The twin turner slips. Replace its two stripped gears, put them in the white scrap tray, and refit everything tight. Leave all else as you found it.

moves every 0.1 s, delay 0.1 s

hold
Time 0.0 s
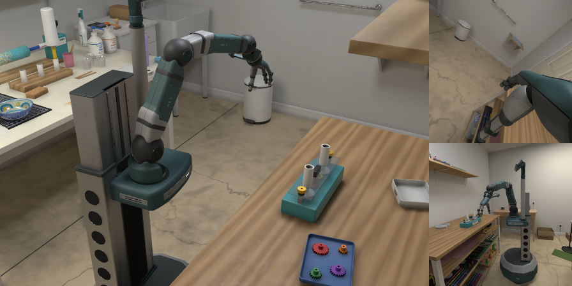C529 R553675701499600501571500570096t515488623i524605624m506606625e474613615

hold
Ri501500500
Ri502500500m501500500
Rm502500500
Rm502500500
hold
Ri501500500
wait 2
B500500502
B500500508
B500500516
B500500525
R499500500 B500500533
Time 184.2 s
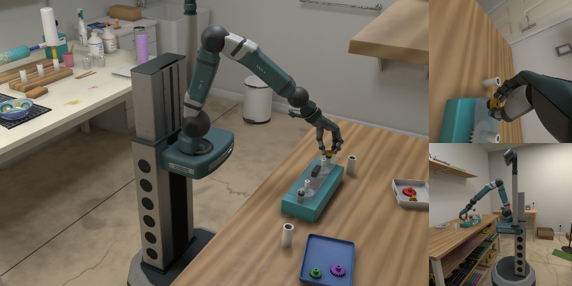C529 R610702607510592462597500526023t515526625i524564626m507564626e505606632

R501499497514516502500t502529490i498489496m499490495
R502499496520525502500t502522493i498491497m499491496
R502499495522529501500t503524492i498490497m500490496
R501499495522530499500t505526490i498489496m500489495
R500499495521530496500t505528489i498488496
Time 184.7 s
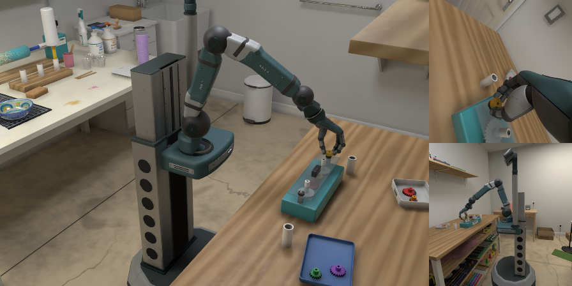C529 R610702606499599489599500490019t514529625i524563625m506564625e507606631

R499500495520530494500t505529489i498487496m499488495
R498500495520530492500
R497500496520530489500t506528489
R496501496519529486500
R496501497515522489500
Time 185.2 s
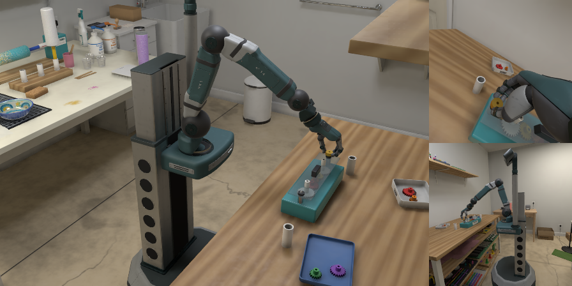C529 R610702606517596522580499440019t512530624i525563625m506565625e505606630

R498501498508511494500t509528489
R499501498
hold
hold
R500501498500500501500t505514496i498493498m500493498
R500501498498497503500t499500500i499500500m500499500
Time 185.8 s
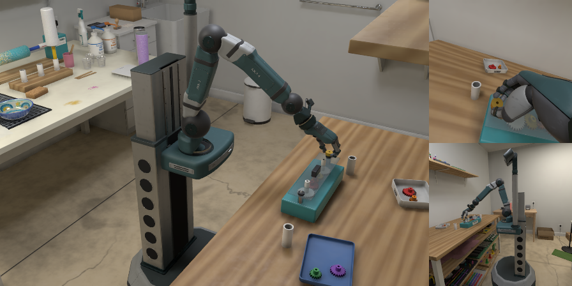C529 R610702606529591528570500429019t512530624i525563626m506565625e503605631

R502500500490486508500t500498500i500502500m500502500
R503499501482474513500t500497500i500504500m500505500
R503499503477466514500t501493499i500508499m500509500
R503499504475463512500t502493499i499508499m500506500
R502499505474462508500t503495500i499505500m500502500
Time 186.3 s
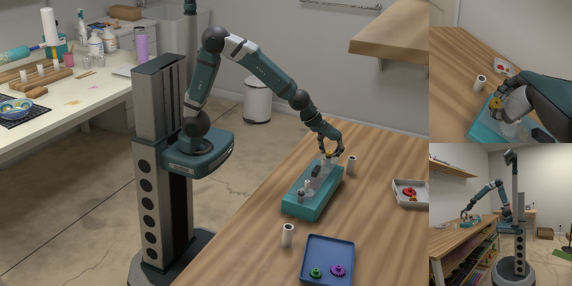C529 R610702605511598516586499449025t512526624i525566626m506568625e506606630

R500500506474463505500t502505500i499496500m500496500
R499501506473464501500t501505500i500496500
R498501506473467498500t501505500i500495500m500496500
R499501504483479498500t500503500i500496500m500496500
R500500502494493499500i500496500m500496500
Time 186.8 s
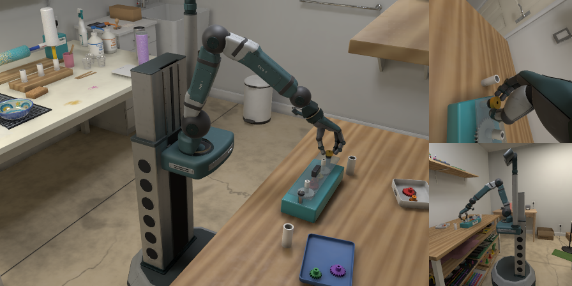C529 R610702606507594466598499520027t515526624i524568625m506569625e505606632

Rt500503500i500495500m500496500
R500500500502502500500t500498500i499500500m500496500
R500500499510511502500t500499500i500499500m500501500
R501500497518521503500t501509498i499495499m500496499
R501500495522527502500t502520494i499490497m500491496
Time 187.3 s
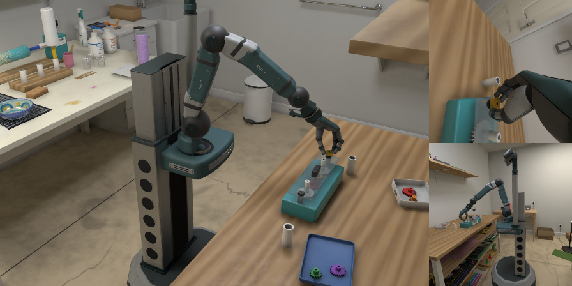C529 R610702606507594466598499520025t515525624i524566626m506565625e505606632

R501499495522529500500t502523493i498489496m499489495
R500499495521530497500i498489496
R499499494520530495500t505523492i498489496m499489495
R497499494520530493500t507524492
R496500494520530490500t509524492m500488496
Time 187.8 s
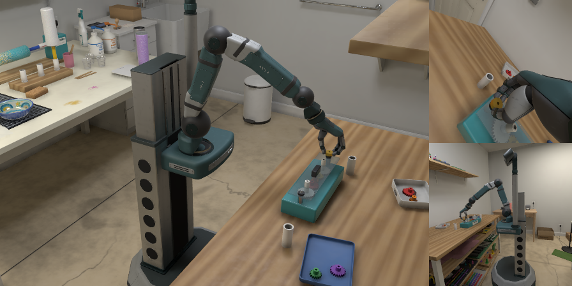C529 R610702606502600504595500468019t511529623i524562625m506564624e507606630

R495501494519530488500
R495501495518527487500
R496501496512517491500
Rt510523492i497487496
hold
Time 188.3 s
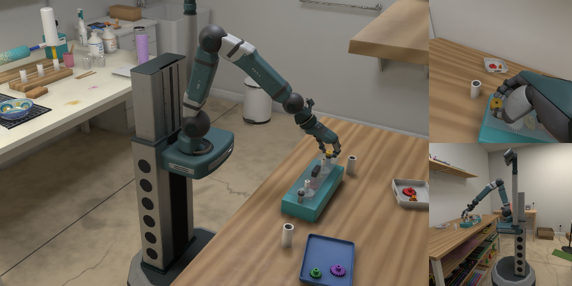C529 R609702605528592528571500429018t510530623i525564625m507564625e503605631

Rt512523492m499488495
Rt509518495i498490497m499491497
Rt503506499i499496499m500497499
Rt500499500i500501500m500501500
Rt500497500i500503500m500504500
Rt500495500i500505500m500505500
R500500500t503491500i499509499m500509500
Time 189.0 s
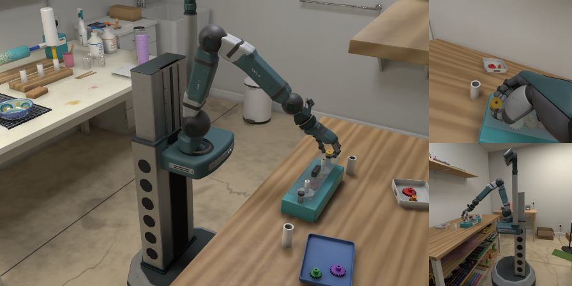C529 R609702605528592528570500429022t510528623i525566626m506566625e503605631

Rt504492501i499508500m500506500
Rt504495501i499504500
hold
Rt502500500
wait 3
R500494500
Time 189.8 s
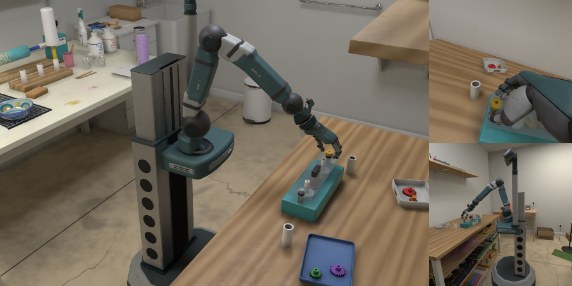C529 R609702605528592528570500429038t515520624i524573625m506573625e503605631

R499487499
R496481494499501500500
R493480487498501501500t500499500i500501500m500501500
R485484474496502502500
R477490461495503504500
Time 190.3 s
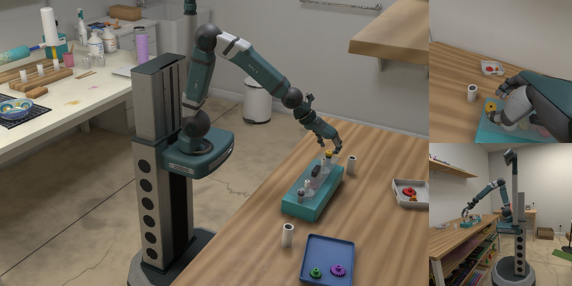C529 R608696603528592527569500428038t515520624i524573625m506573625e498604632

R471495453494504505500
R469498448493504506500
R468500446493504506500
R468500445494505506500
R467501444494505507500
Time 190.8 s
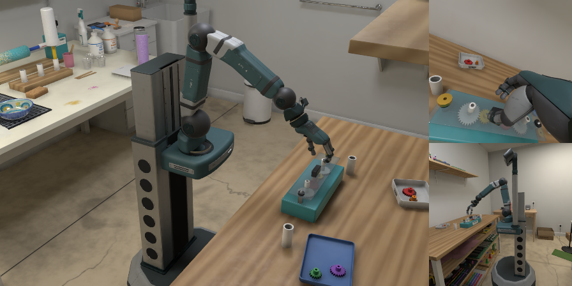C529 R594693579522596515565497424040t515519624i524574625m506574625e494604632

R467501444494504507500
R467502444495504507500
R467502444495504507500
R467507445496503507500
R469512448496502507500
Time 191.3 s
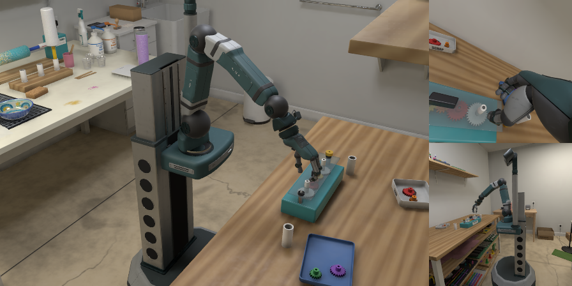C529 R577693551511599505559498419040t515519624i524574625m506574625e496605627

R474523456497502506500
R478533465498501505500
R484540475498501503500
R490540485498500502500
R495532493499500501500
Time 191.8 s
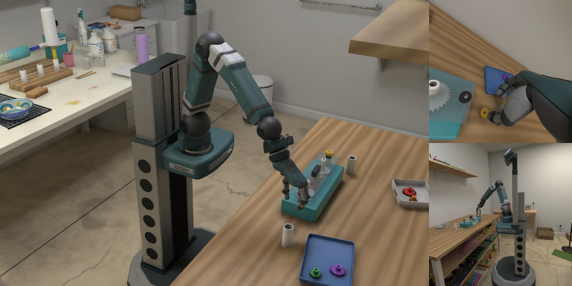C529 R565704532501600501556500417040t515519624i524574625m506574625e502608614

R497521497
R498510499
hold
hold
R500504500
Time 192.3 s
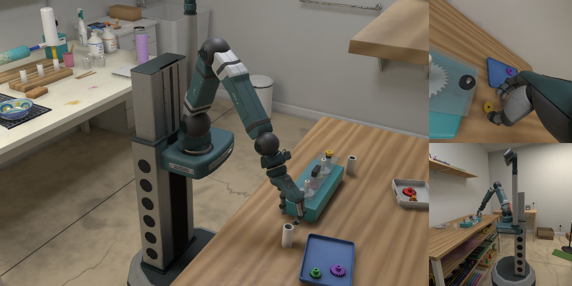C529 R563716529500600500556500417040t515519624i524574625m506574625e505610609

R500509499
R500517499
R500522499t500505500i500495500m500496500
R500519500
R500513500m500496500
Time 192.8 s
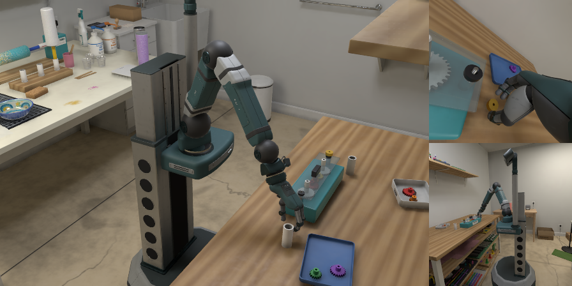C529 R563724529500600500556500417036t515521624i524572625m506572625e507612606

R500506500t500504500i500495500m500496500
Ri500495500m500496500
Rt500503500m500496500
Rt500503500i500495500m500496500
Rt500504500i500495500m500496500
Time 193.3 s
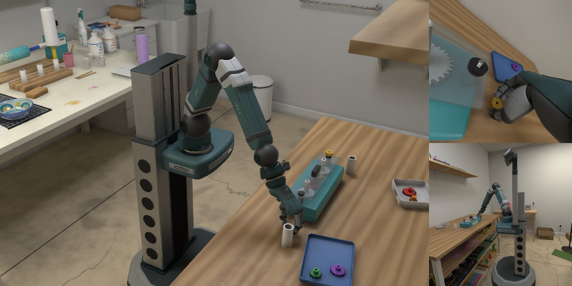C529 R563726529500600500556500417025t515526624i524565625m506566625e508613604

R500495500t500499500i500501500m500496500
R500488500i500501500m500495500
R500476501t501504499i500497499m500499499
R501465502t501510498i499493499m500498499
R504456505500499500500t501514497i499492498m500498498
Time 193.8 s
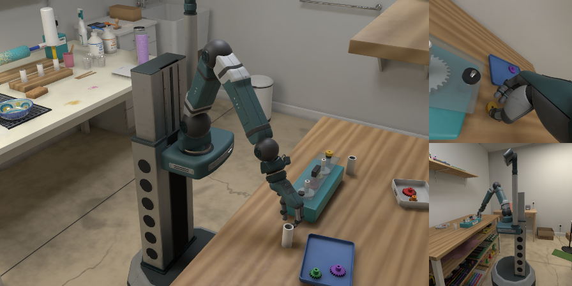C529 R563719529500600500556500417020t515527624i524563625m506562625e507611607

R507450510500498500500t500502501i500497500m500497501
R510450518500496500500t499500502i501497501m500497501
R514455525500494500500t499498502
R518468529500493500500t500503500i500496500m500496500
R519482529501493500500t500506500i500494500m500495500
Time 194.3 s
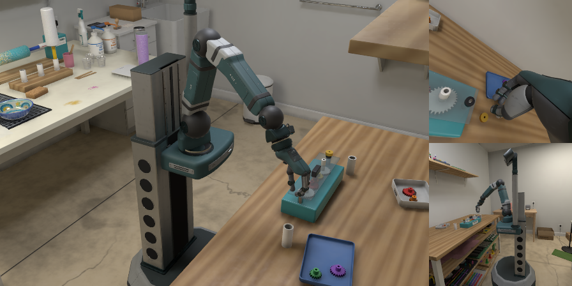C529 R568695538500600499562499421009t515533625i524557626m506558625e499606620

R515498523501494501500i500494500m500495500
R510511516501496500500t500505500m500495500
R506516509500498500500t500505500m500496500
R503514504t500503499i499498499m500499499
Rt501508497i499496498m500497498
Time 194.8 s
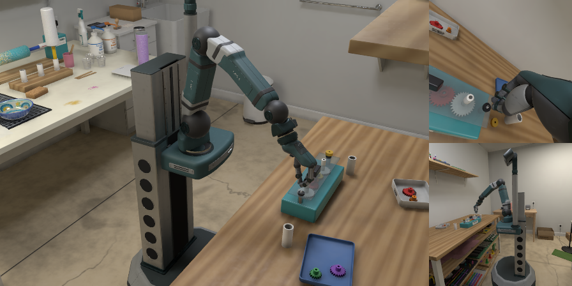C529 R574696546500600500568500426000t515540625i524551626m506552625e498605624

R501502501t501512495i498494497m500495497
Rt501510496i499495498m500495498
R500500500500500500500t500502500i499499500m500499500
hold
R500495499
R499490498
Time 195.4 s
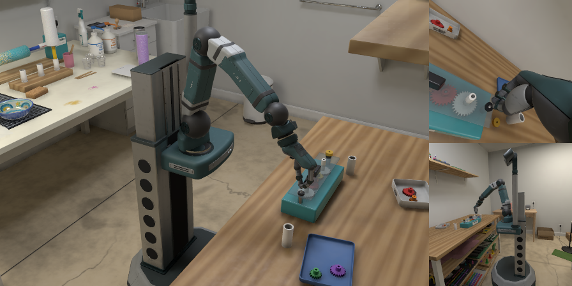C529 R574698547500600500568500427000t515542624i524551626m507551625e498605623

R495487492500502500500t500497500i501504501m500505501
R490491485500504500500t500486501i502514501m500515501
R484503476500507500500t500479500i501522500m501521500
R480516470500508500500t500481500i500521500m500519500
R480528470500507500500i499513499
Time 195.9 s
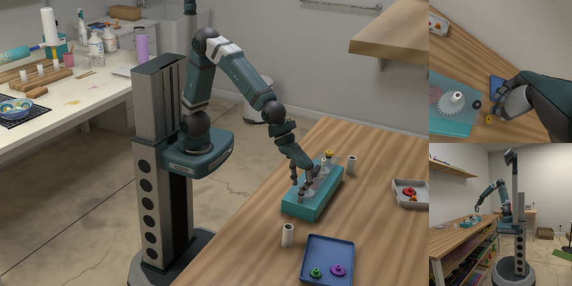C529 R569696539500600500562500422024t515528625i525566626m507567625e498605623

R483536475500506500500
R487539483500504500500
R492536490
R496527495499501500500t500499500
R498517498
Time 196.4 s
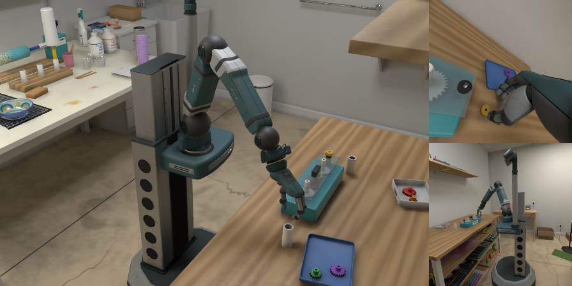C529 R563714530500600500556500417040t515520624i524575625m507575625e503609612

R498508500
hold
R500500500
hold
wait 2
R500504500
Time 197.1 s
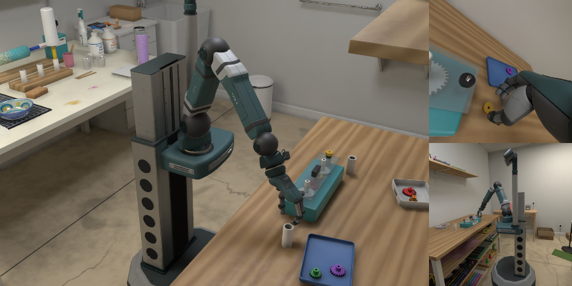C529 R563717529500600500556500417040t515519624i524575625m507575625e505610609

R500509500
R500516500
R499521500t500505500i500495500m500495500
R499519500
R500513500t500505500i500495500m500495500
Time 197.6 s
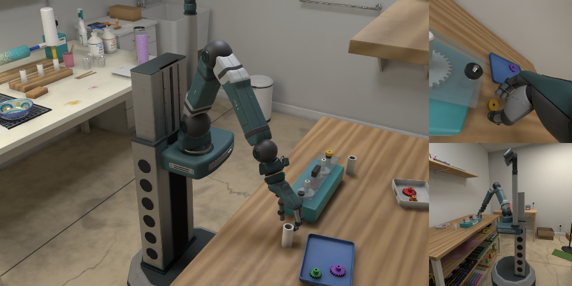C529 R562724529500600500556500417036t515521624i524572625m507573626e507611606

R500506500t500504500i500495500m500495500
Rt500504500i500495500m500495500
Rt500504500i500495500m500495500
Rt500504500i500494500m500494500
R500499500t500502500i500494500m500494500
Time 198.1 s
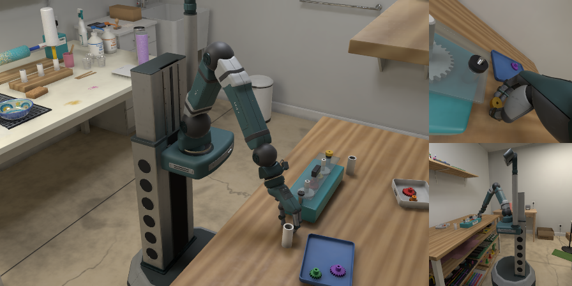C529 R562726529500600500556500417023t515527624i524565626m507565626e508613604

R500494500t500504499i499498499m500498499
R500486500t501510498i499498499m500498498
R501472501t502515496i499496498m499496497
R503459503
R506448508500498500500t501514496i499492498m500493498
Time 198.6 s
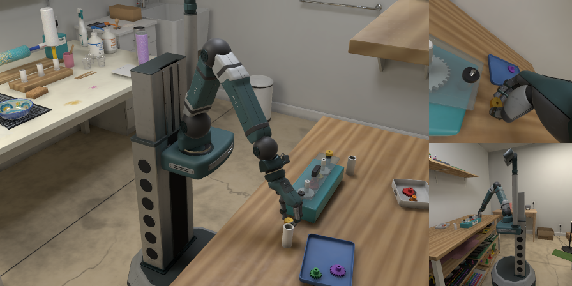C529 R563718530500600500556499417020t515529624i524564626m506564625e506611608

R509444514500496500500
R514447521500495500500
R518454526501493500500
R519468527501493501500
R517484525501494500500
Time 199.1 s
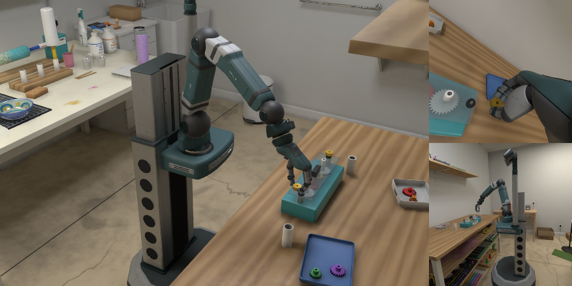C529 R569692539500600499563500422020t515529624i524564626m507564626e498605622

R514505520500495500500
R510520513500497500500
R506523507
R502518503
R500509501500500500500
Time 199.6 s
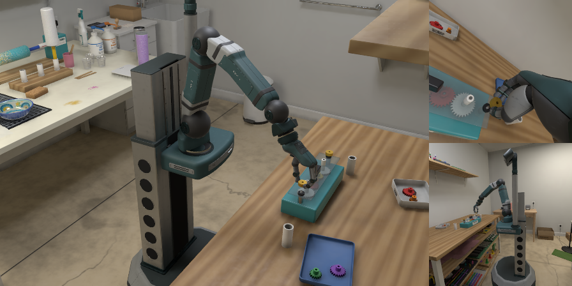C529 R574697546500600500568500426020t515529624i524564626m507564626e498605624

hold
R501500500
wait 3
R499501501499500499500
R499503501
R499505501499500499500
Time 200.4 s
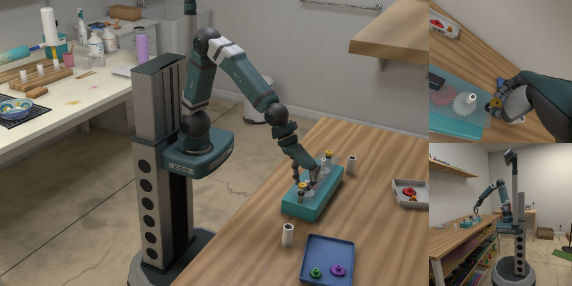C529 R574698547501600500568499426020t515529624i524564626m507564626e499605623

R500507500499500499500
R500507500
R500505500
hold
R500501500501502499500
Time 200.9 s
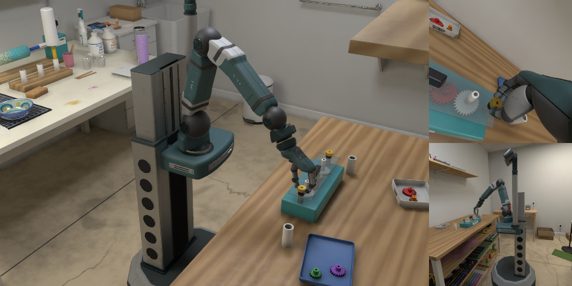C529 R574701547502600498568497426020t515529624i524564626m507564626e499606623

R499501499505510494500
R498501499509519489500
R497502499511524486500
R497502499510524485500
R497502500509523483500
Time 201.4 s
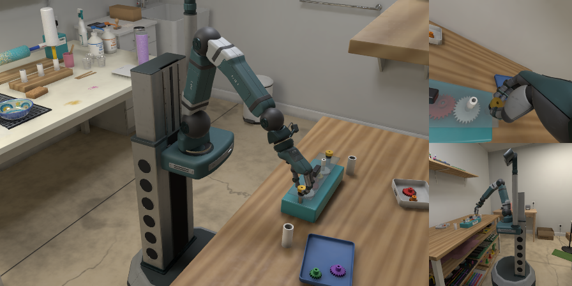C529 R574701547516598507549498413020t514529624i524563626m507564626e498605623

R497502500507521484500
R498502500504513489500
hold
Rt504513497m499492497
hold
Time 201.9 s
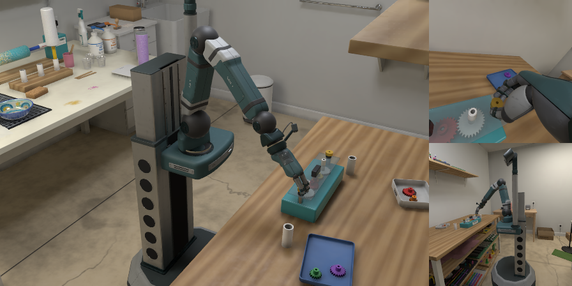C529 R574702547539592508522500402020t514529624i524563626m507564625e496605625

Rt503510498i499495498m499494498
R500500500t500504499i500498499m500498500
R499500500500499502500t499499500i500501500m501502501
R501499500498491508500t499497499i500503500m501504500
R503499500495483515500t499495500i500505500m501505500
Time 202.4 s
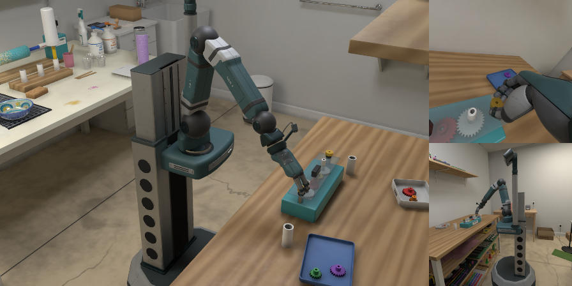C529 R573702547538592509523500403022t515528624i525565626m506564625e496605625

R504499500493478517500m500504500
R504499501492476517500t500499500i500504500
R504499502491475516500i499502500
R502499501490477513500i499500500
R495500496494487508500t501500500
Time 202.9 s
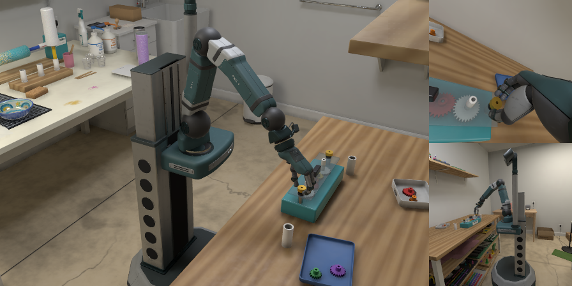C529 R574701547507600505558500418031t514524624i524570626m507569625e499606622

R489500492498498503500
R491500493
hold
hold
hold
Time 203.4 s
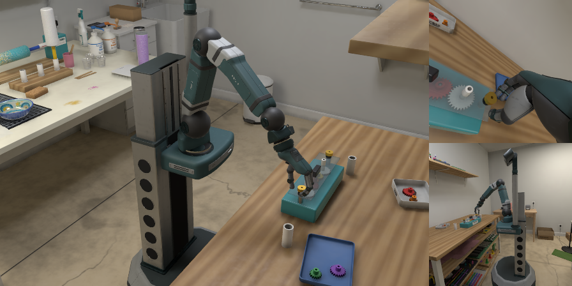C529 R571701544500600500566500424030t515524624i524569626m507569625e499606622

R507500497
R513500495500499500500
R513501498500498500500
R508500503500498500500
R507500507500498500500t502504500
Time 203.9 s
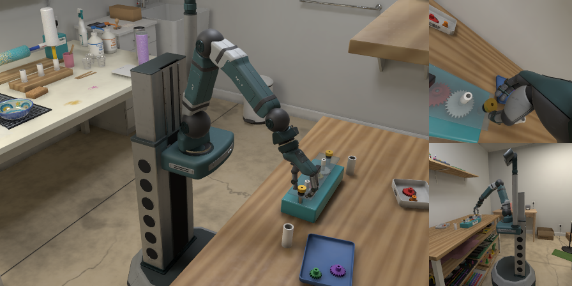C529 R575701543500600500567500426034t512521624i524569626m507569625e501606620

R508500508500498499500t504505500
R510500506499498499500t505506500
R511500503500498500500t506508500
R510500500500499500500t505510499
R507499500t504511499
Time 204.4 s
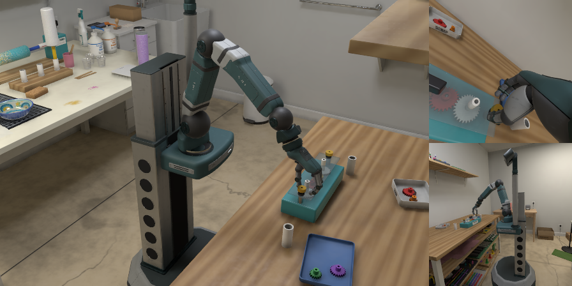C529 R579702546499600500570501428036t516519625i524569626m507569625e502606620

R498499507500499499500t501511498
R490500515t499509498
R485499515t498505499
R486499509500501500500t497497501
R490500499500502500500t498495501
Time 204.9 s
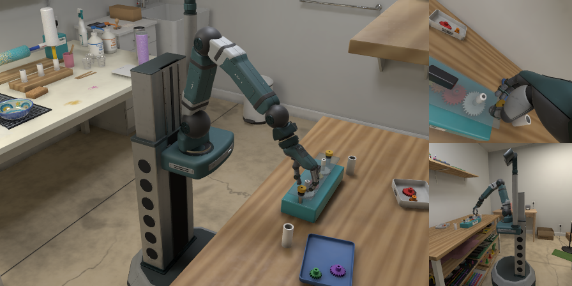C529 R576701551500600500570500429025t518530623i524569626m507571626e499605623

R492501492t498495501m499494498
R491501489500503501500t499497500m498491498
R490501490501503500500m498490497
R489500493500503500500m499491498
R488500494500503500500i499496499m500493498
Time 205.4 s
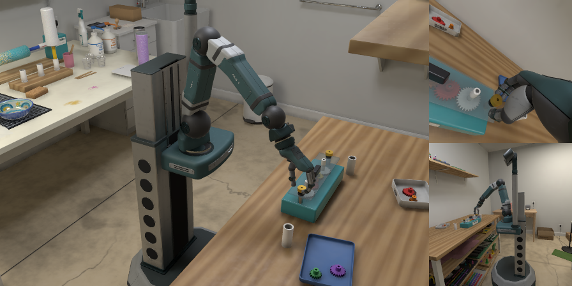C529 R572701548500600500567500426032t515524624i525573626m506570625e498605624

R488501496i499494499m500496499
R490501498501502501500i499491498m500502500
R497500497i499490498m500504501
R505500494500500500500i499489498
R513501492500499500500i499489498
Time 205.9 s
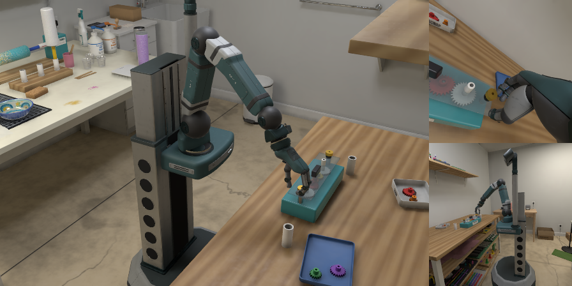C529 R569701545500600500565500424031t515524624i524572625m506568625e497605624

R518500492500498500500
R516500497500498500500m501501500
R510500503500498500500i500504501
R507500507500498500500i500505502
R507500508499498500500t505505500i500505501
